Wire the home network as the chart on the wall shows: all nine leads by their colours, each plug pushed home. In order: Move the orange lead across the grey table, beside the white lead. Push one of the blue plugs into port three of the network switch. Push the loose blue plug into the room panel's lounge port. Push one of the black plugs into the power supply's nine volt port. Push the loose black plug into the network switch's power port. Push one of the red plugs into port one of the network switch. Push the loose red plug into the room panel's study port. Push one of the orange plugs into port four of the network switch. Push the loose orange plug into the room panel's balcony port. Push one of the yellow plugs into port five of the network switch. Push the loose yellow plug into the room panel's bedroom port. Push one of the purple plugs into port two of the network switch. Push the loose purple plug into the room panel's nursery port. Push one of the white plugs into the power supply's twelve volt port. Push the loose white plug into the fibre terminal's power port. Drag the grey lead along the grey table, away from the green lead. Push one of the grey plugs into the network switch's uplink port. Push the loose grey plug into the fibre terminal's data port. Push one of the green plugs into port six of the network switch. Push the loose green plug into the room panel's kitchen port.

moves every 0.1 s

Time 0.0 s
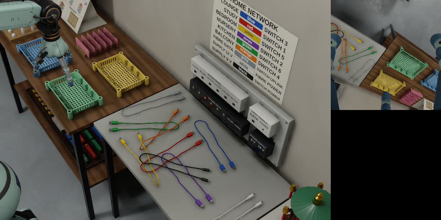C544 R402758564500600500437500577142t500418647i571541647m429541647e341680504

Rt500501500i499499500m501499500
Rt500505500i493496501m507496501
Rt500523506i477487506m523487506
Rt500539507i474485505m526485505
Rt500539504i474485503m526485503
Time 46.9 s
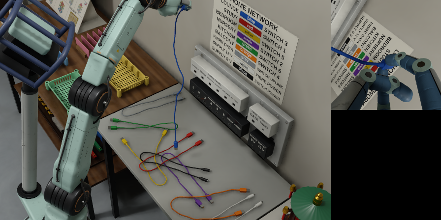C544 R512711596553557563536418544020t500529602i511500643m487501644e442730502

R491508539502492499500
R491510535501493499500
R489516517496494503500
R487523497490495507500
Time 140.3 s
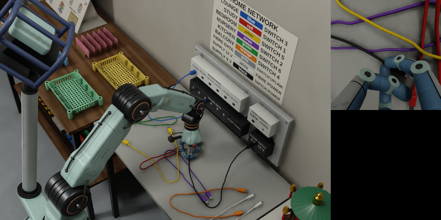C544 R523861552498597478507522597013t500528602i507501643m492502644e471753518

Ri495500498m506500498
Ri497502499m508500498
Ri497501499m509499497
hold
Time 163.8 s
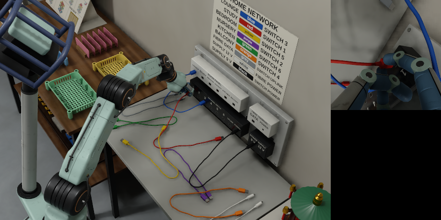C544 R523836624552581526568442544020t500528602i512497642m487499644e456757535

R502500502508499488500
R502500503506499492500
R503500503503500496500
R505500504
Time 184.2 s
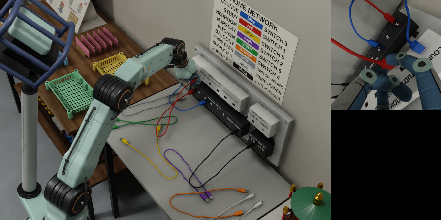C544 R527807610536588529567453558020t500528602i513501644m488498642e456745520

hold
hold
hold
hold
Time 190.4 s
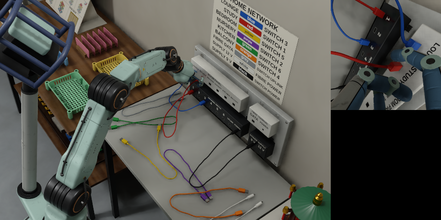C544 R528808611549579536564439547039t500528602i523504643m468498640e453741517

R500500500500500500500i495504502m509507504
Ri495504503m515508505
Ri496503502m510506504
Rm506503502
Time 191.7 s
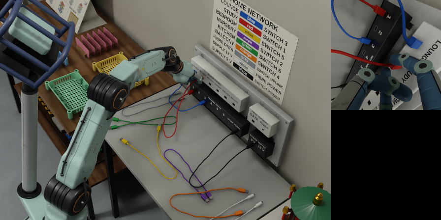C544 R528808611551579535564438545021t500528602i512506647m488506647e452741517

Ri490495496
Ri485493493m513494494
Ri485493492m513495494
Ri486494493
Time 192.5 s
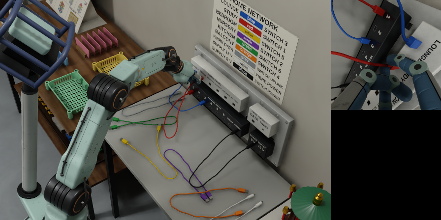C544 R528808611551578536564438545017t500528602i510504648m491503647e452741517

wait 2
R500501500
R502501502
R504500503
R505500504
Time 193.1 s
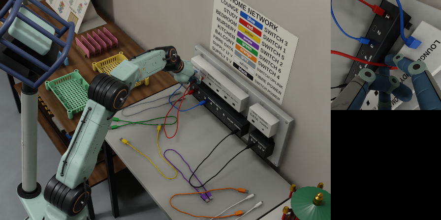C544 R529808611551579535564438545015t500528602i509500646m492501646e453741517

R505499504
R506500504
R506500505
R507500505i489504496m510505498
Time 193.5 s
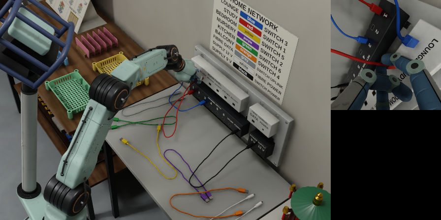C544 R530807612550579535564439546016t500528602i509495645m491495644e454743519

R508500506i489505497m510507498
R509500506i490507498m509509499
R509501506i491509499m508511500
Ri488507497m511508498
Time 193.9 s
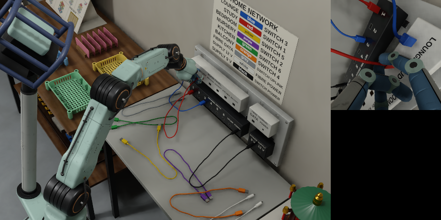C544 R531807613550579535565439546019t500528602i509491643m491492642e455744520

hold
hold
hold
R507501505
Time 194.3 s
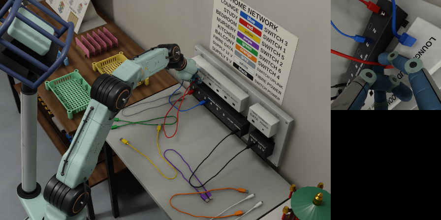C544 R531807613550579535564439546020t500528602i509490642m491491642e455744520

R508501506
R509501507
R510501507
R510501507
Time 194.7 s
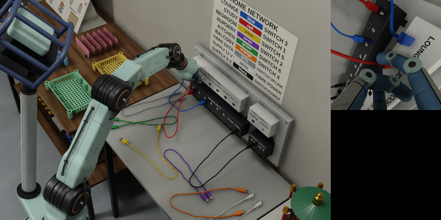C544 R532807614550579535565439546023t500528602i508487641m491488641e455745521

hold
hold
hold
hold
hold
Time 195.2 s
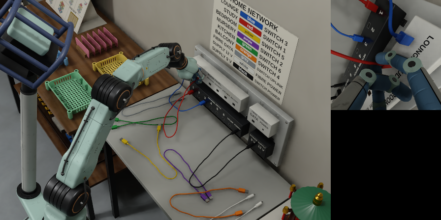C544 R532807614550579535565439546024t500528602i508486641m491487640e455745521

R509501506
hold
R509501506
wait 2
R509503506
R509505507
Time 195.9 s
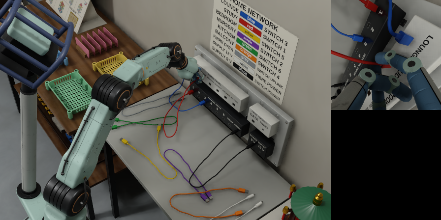C544 R532806614550579535565439546025t500528602i508486640m491486640e456745521

hold
hold
hold
hold
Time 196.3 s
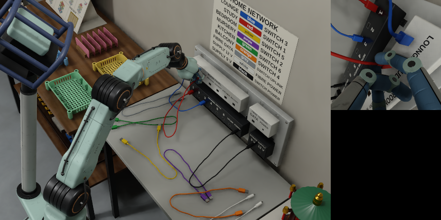C544 R532807614550579535565439546025t500528602i508486640m491486640e456745521

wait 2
R510504507
R511503508
R512502509
R512502509
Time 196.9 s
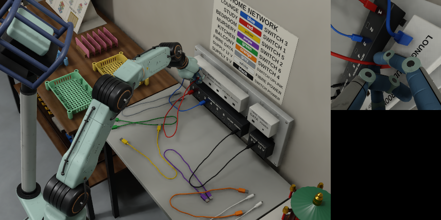C544 R533806614550579534565439546028t500528602i508483639m491483638e456746522

hold
R511503508
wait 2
R510502508
R511501508
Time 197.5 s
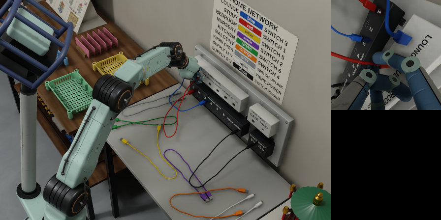C544 R533806615550580534565439546029t500528602i508482639m491483638e456746522

hold
hold
R511503508
R511505508
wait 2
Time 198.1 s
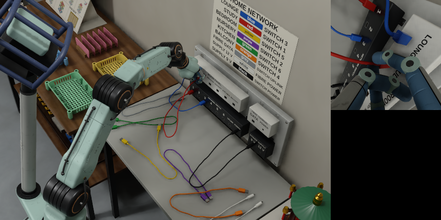C544 R533806615550579535565439546030t500528602i508482638m491482638e456746522

hold
R512504509
R513504510
R514503511
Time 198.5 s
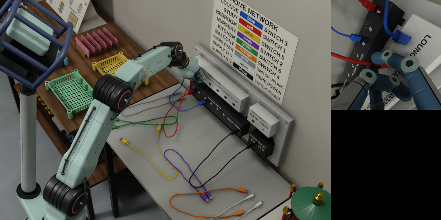C544 R534806615550580534565440546031t500528602i508481638m491481637e457747522

R514503512
R514503512
R503503503500500500500
hold
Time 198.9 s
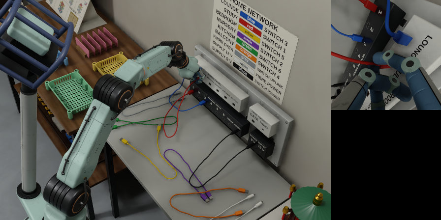C544 R533806614549581533566441547027t500528602i508484640m491484639e456746522

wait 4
R508501506
R508500506
hold
hold
R508502506
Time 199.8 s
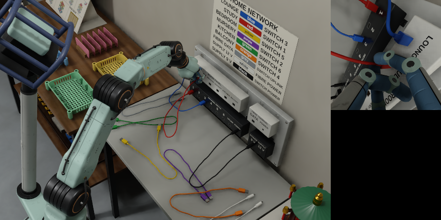C544 R533806614549581533566441547027t500528602i508484640m491484639e456746522

R508504506
hold
hold
R509504507
R510504508
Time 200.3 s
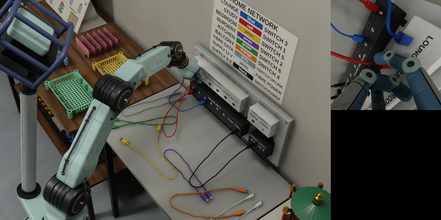C544 R533807614549581533566441547027t500528602i508484639m491484639e456746522

R511503509
R512502510
R513502511
R514502512
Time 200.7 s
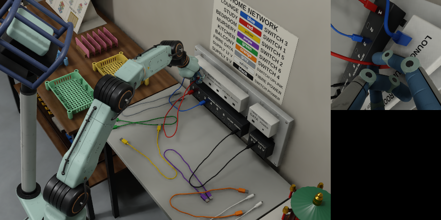C544 R533806615549581533566441547030t500528602i507481638m490481638e457748523

R515502512
R516502513
R517501514
R504504504500500500500
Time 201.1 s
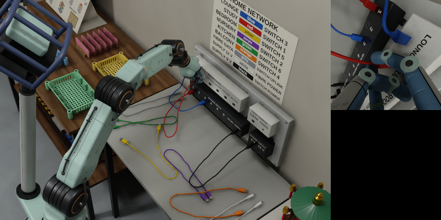C544 R534806615548582532567442547032t500528602i508480637m491480637e458749524

R503504504501500499500
hold
hold
hold
hold
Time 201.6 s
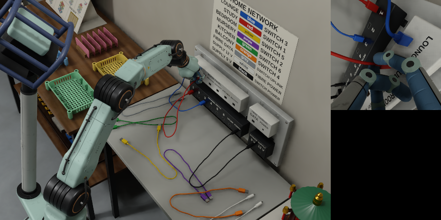C544 R533807615548582532567442547028t500528602i507484639m490484639e457747523

R507500507502500498500
R508499507
hold
hold
R508498508
